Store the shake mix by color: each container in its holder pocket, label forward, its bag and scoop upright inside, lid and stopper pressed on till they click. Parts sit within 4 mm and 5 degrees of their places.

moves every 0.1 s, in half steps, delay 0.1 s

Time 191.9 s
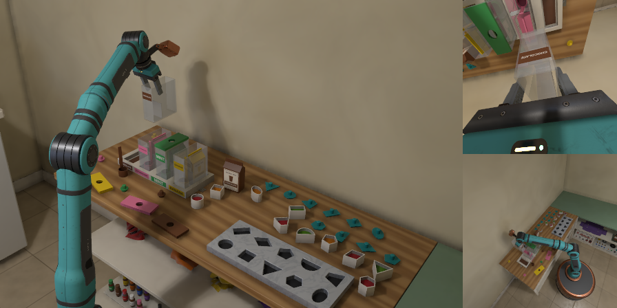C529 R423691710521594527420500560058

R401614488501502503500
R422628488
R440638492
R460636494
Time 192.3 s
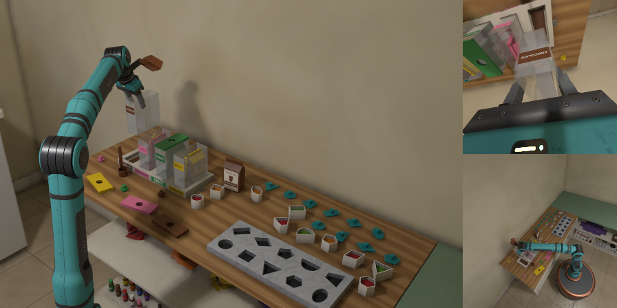C529 R409709708521594527420500560058

R475628495500500500500
R487602495
R494572494
R496540495
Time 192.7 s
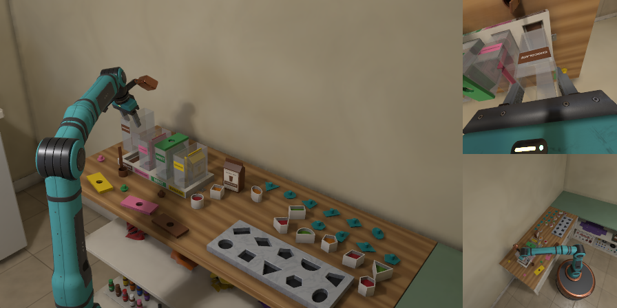C529 R405728708520594527420500561058

hold
hold
hold
hold
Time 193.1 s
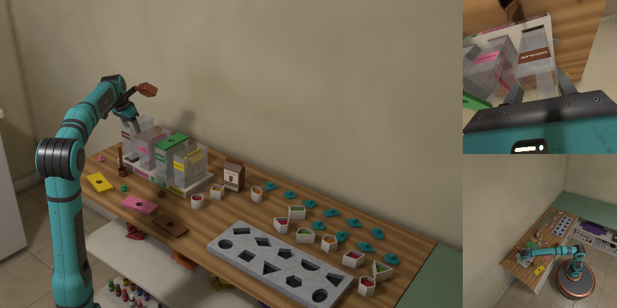C529 R404732708520594527420500561058

R501502498
R501506498
R502512497
R499516497
R500520496
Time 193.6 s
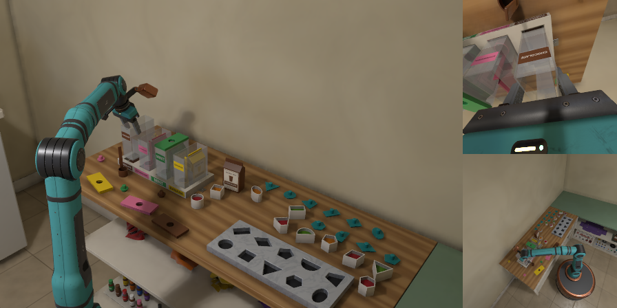C529 R405734708520594527420500561058

R499524497
R499524497
R499522497
R499518497
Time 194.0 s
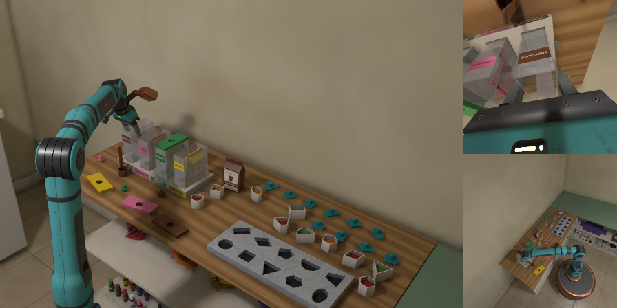C529 R405738708520594527420500561058

R499514497
hold
hold
hold
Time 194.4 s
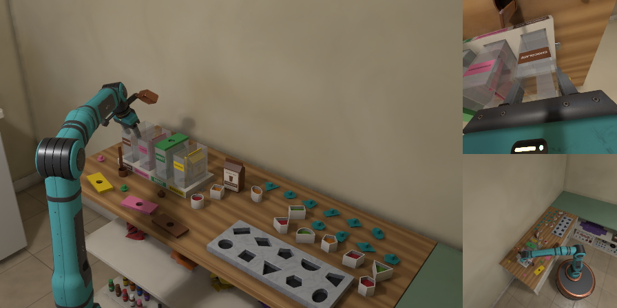C529 R405740708520594527420500561058

R499500497500498500512
hold
hold
hold
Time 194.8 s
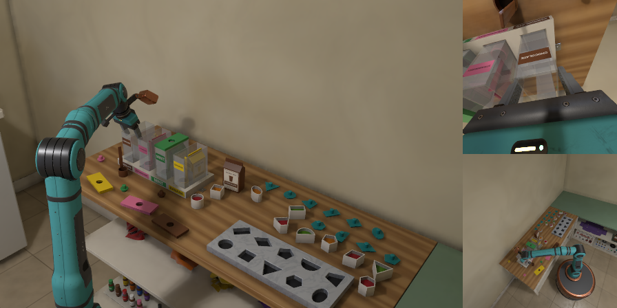C529 R405741708520594527420500560070

R499494497
R499484497
R499466497
R500436496
R503406495500502500500
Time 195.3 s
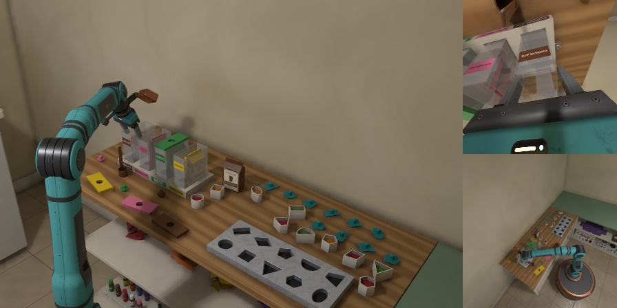C529 R405737708520594527420500560070

R512384491500506500500
R527376485499512502495
R549386475496520503500
R572402465495528504495
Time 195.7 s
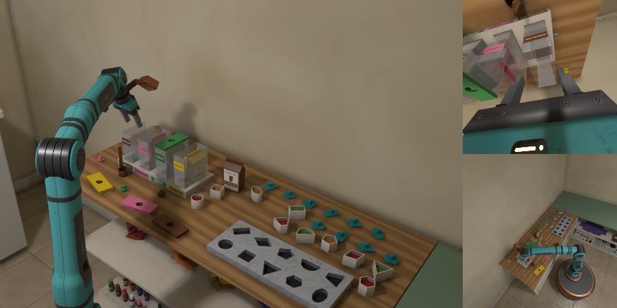C529 R408720706521594526423500564065

R597428454494536506500
R618452445493544508495
R632478437492550509500
R640496434492554509495
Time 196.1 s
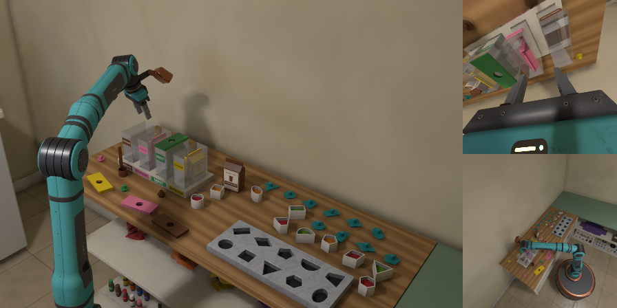C529 R424711699521596518438499578055

R641512433491556511500
R641524433492556509495
R641530433493556512500
R641534433494554510495
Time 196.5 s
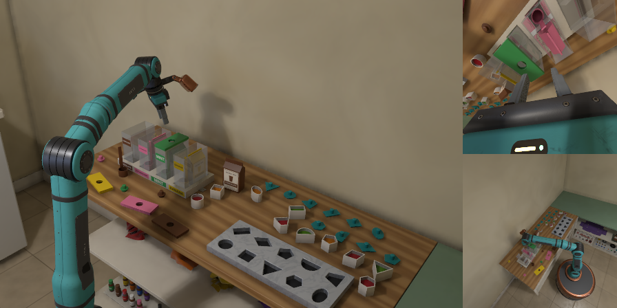C529 R445714690519598509463499593045

R640536434496554511500
R640538434496554511495
R640538434498556512500
R640536434498556512495
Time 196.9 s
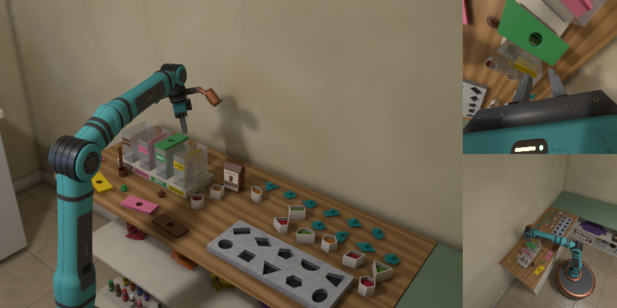C529 R467720681514599502491499600035

R639536436500556512500
R639536436500554512495
R638536438502554513500
R638534438503554511495
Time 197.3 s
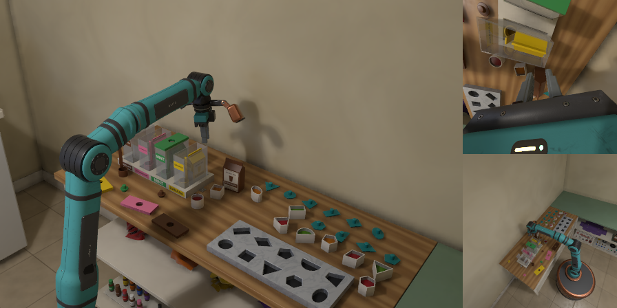C529 R488725672507600499520500598025

R628532444503550511500
R616528448504546509500
R590520459503536506500
R565514470502526505500
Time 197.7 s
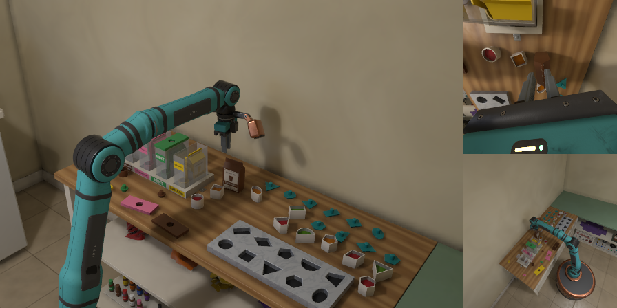C529 R506730664501600500544500590020

R536506481
hold
hold
hold
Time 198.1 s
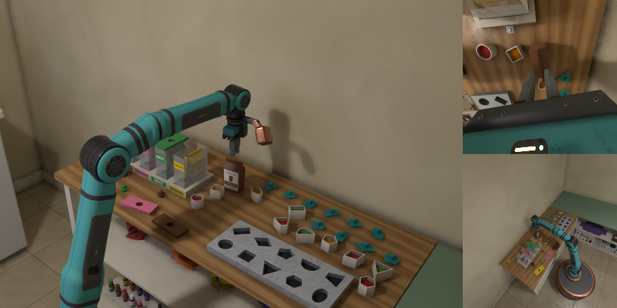C529 R511731662499600500549500587020

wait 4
R498498499
hold
hold
R499508502
R498520503
R498540503
R498554503
